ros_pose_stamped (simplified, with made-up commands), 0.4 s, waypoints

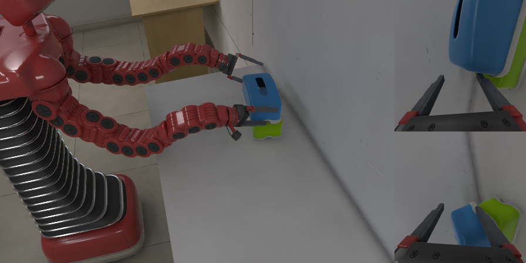R 860 -367 175, 94 9 -32, -33 36 -87, 80. L 906 -86 174, 86 -32 -39, -48 -26 -84, 80. Camera 486 -1340 1033, 9 75 -66, 98 -20 -10
right_pose: {position: {x: 0.8597, y: -0.3675, z: 0.1750}, orientation: {x: -0.481, y: 0.655, z: -0.300, w: 0.500}}
right_gripper: {position: 0.0798}
left_pose: {position: {x: 0.9057, y: -0.0861, z: 0.1735}, orientation: {x: -0.608, y: 0.569, z: -0.511, w: 0.213}}
left_gripper: {position: 0.0798}

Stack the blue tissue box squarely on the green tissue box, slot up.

right_pose: {position: {x: 0.8808, y: -0.3350, z: 0.1582}, orientation: {x: -0.480, y: 0.655, z: -0.297, w: 0.502}}
right_gripper: {position: 0.0800}
left_pose: {position: {x: 0.9266, y: -0.0600, z: 0.1587}, orientation: {x: -0.607, y: 0.569, z: -0.515, w: 0.206}}
left_gripper: {position: 0.0800}
